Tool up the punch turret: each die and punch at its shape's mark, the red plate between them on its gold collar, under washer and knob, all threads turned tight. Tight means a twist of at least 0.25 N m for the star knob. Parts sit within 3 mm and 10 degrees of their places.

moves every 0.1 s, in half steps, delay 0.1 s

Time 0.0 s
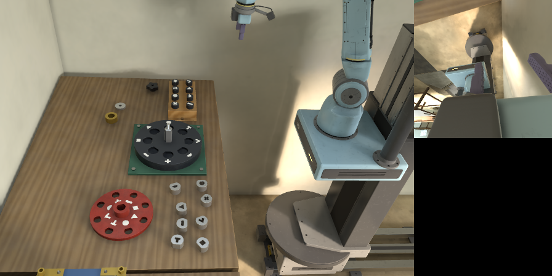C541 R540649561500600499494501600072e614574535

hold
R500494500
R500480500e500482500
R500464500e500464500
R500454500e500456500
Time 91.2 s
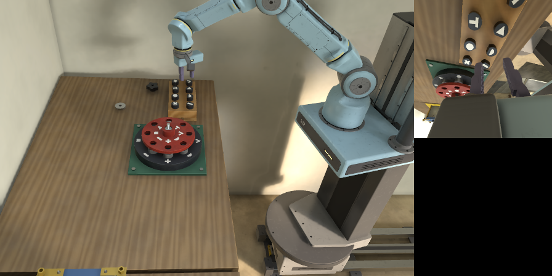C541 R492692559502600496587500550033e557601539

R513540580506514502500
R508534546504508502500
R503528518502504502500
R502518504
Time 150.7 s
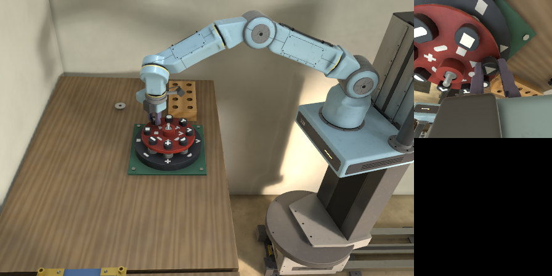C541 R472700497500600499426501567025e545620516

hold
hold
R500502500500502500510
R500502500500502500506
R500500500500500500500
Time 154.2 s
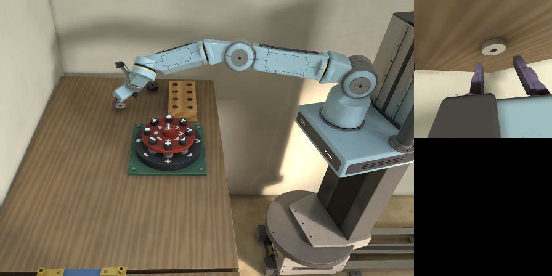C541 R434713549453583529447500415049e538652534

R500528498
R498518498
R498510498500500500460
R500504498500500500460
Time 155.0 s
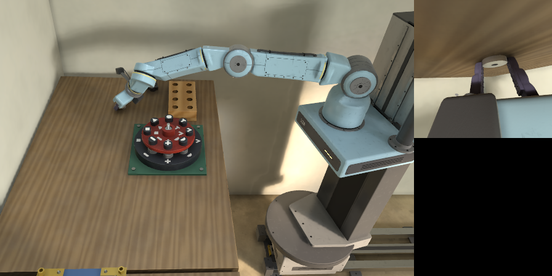C541 R434718549453583529447500415039e538656533

R500498500
R500490498
R504480496
R515454483
R527432471e514394508
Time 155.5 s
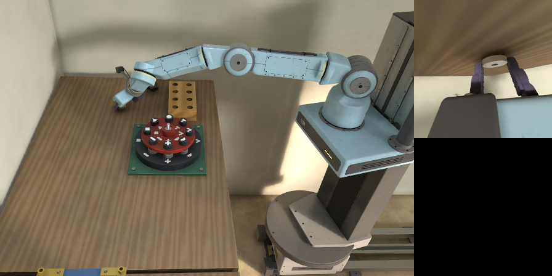C541 R435715548453583529447500415039e538648533

R539416457
R550414446
R562412434
R569416424
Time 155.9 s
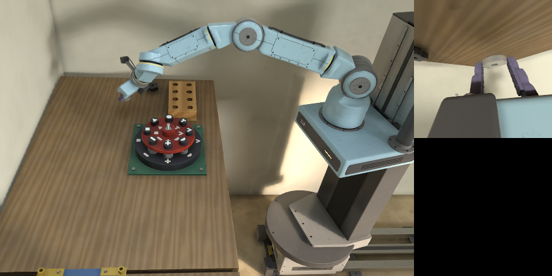C541 R444697537452583529448500415039e545621530

R573436418
R579462409
R585482405
R585494403
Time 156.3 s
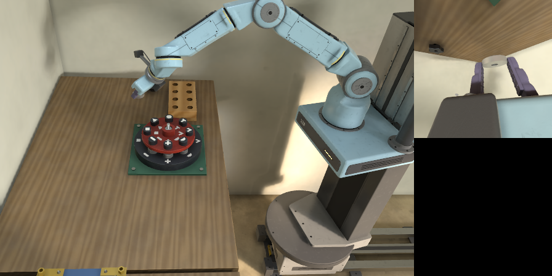C541 R460685519452583529448500415039e556601519

R585500405
R581502407
R569502420
R552504442
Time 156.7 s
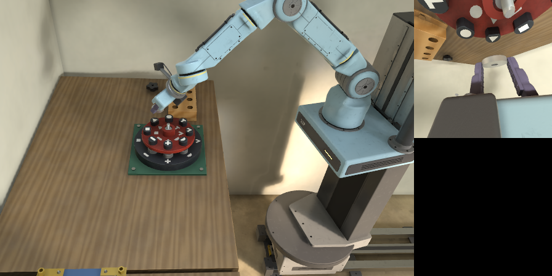C541 R478685498452583529448500415039e564593506

R531510467
R512516486498500500500
R502516494e492506502
R500510500
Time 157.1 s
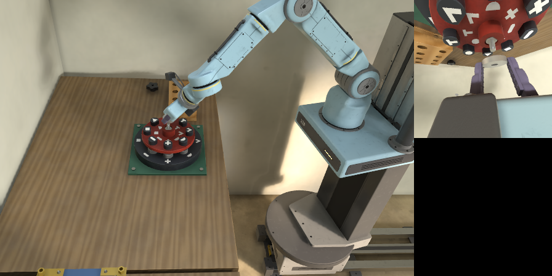C541 R484687492453583529448500415039e565592504

R500504500
R500502500
hold
hold
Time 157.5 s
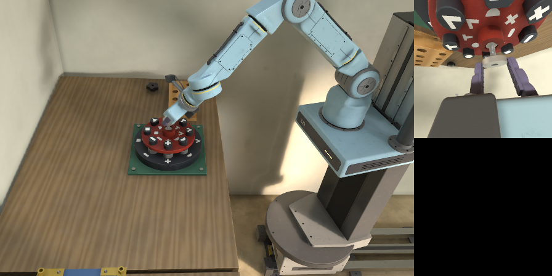C541 R484688492453583529448499415039e565593504

hold
R500502500
R498504500
R498512500
R500520500
R500524500
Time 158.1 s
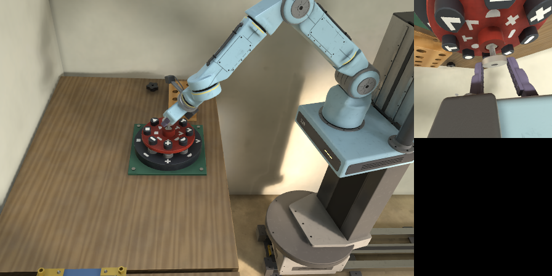C541 R484690492453583529448500415039e564594503

R500522500
R500518500
R500512500
hold
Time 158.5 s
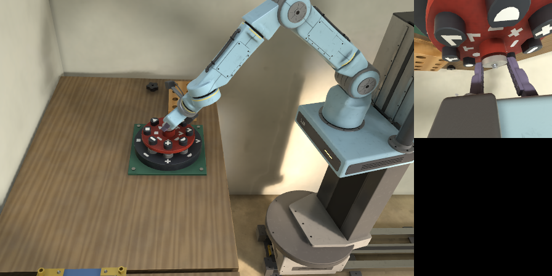C541 R484695492452583529448500415039e562596502

hold
R500504500500500498510
R500504500500500500508
R500502500500500500500
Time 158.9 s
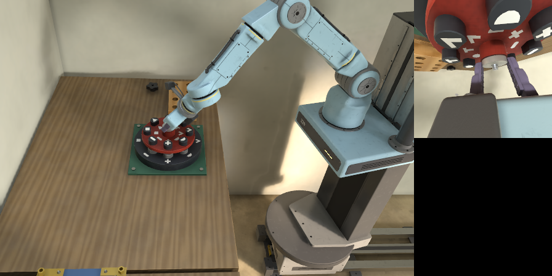C541 R484695492453583529448500415045e562596502

hold
R500494502
R500480504
R497470518498504498509
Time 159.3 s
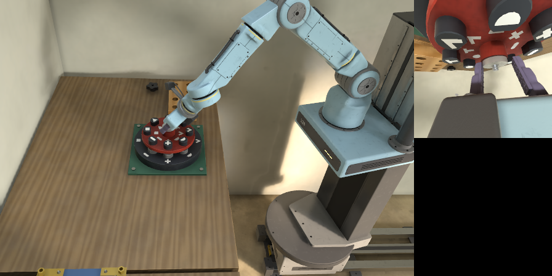C541 R484694492453583529448500415047e563595503

R491466540496512494500
R484474571494518490500
R477488601492526488500
R474500619488532486500
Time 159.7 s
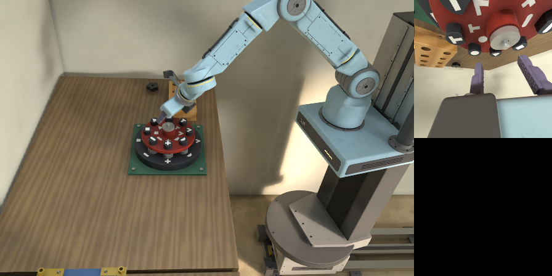C541 R482688504460587530439500421056e562594514

R470504627485534484500
R470502629485532484500
R470502627486532486500
R470508627484534489500
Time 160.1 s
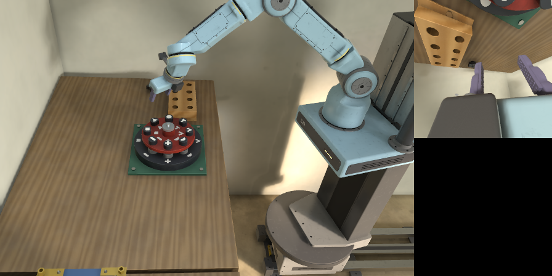C541 R475688531478594528421500438056e556601532

R470516627484534489500
R472526623484532491500
R472538613484530493500
R475546601484528495500
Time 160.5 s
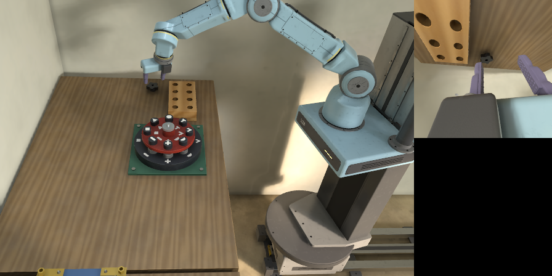C541 R469692558492598519408500460056e549618547

R479550583488522494500
R482544565492516496500
R487544544494512498500
R493544524496508500500
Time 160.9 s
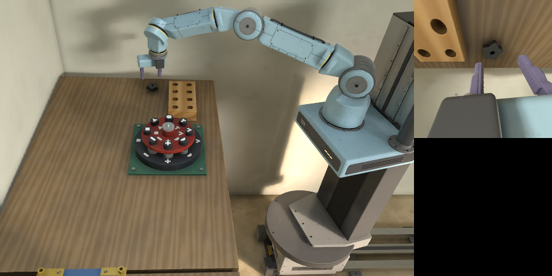C541 R465703575498599511403501475056e544638554

R496532508
R498518502
R500508502
R500502500
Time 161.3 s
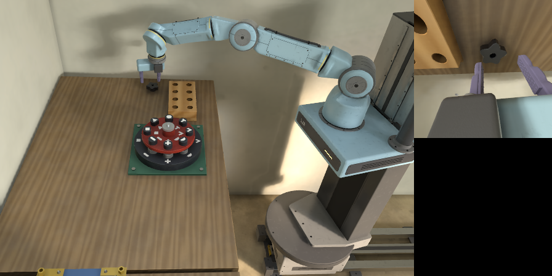C541 R464709578498600509403500477056e543643555

hold
hold
hold
R502502500
R504508500
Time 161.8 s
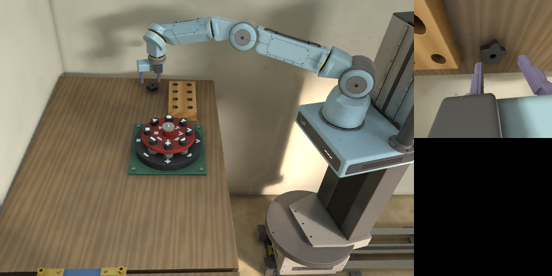C541 R464709577498600509403500477056e544642555

R504516502
R504524502
R500528500
R498526500
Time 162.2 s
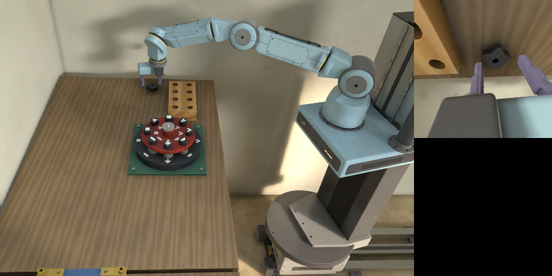C541 R465714578498600509403500477056e544644555

R498520500
R498512500500502500460
R498504498500500500460
R500500498500500500460
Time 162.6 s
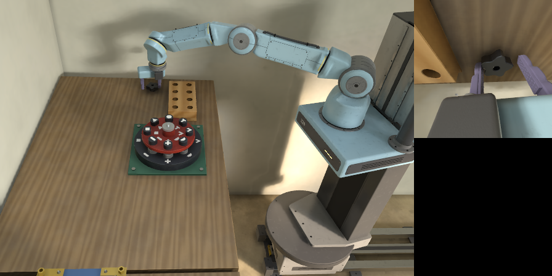C541 R464717578498600509403500477049e543647555

R500498500500500500460
R500498502500500500490
R500500500500500500490
R500498500500500500490
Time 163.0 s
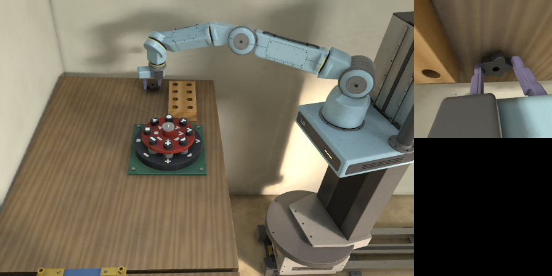C541 R465717578498600509403500477046e543647555

R500492498
R502478494
R507448476500498500500
R512420454500494500500
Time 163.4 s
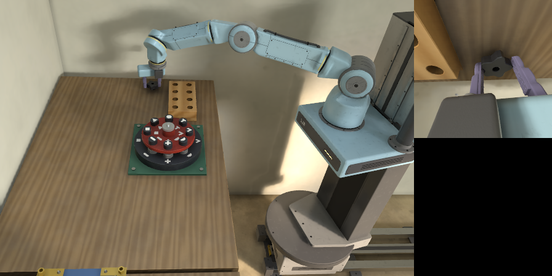C541 R465711575498600509403500477046e544640554

R518404429500492500500e525392481
R521404413500492500500
R525412405500490500500
R527424397500488500500
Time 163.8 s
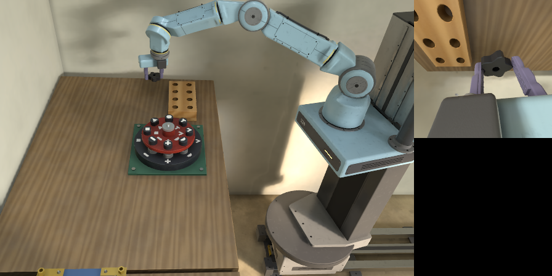C541 R469691558497599510405500470046e550617548

R528448387498488500500
R530472377498488498500
R532490375500486498500
R532498375500486500500
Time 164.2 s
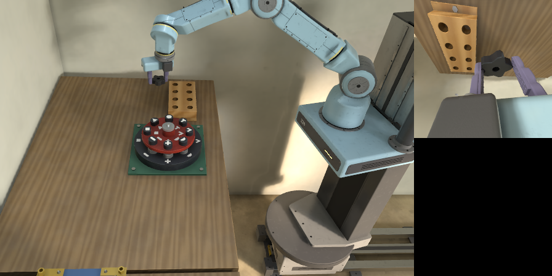C541 R476683532497600509408500461046e554605537

R530500377500486500500
R530500375500486500500
R530500377500486500500
R528500385498488500500
